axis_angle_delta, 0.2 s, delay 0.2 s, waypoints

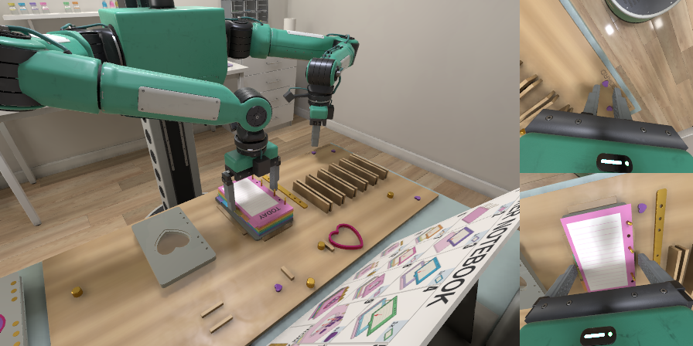R 577 -50 52, 1 1 -100, 2 100 1, 110. L 473 266 56, 1 0 -100, -70 71 -1, 23. Base. Camera 996 -348 449, -67 50 -55, 60 80 0

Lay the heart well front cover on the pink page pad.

right position: -0.1 -0.1 1.2; rotation: -0.42 0.91 -0.07 0.4
base: 0.0 0.0 0.0
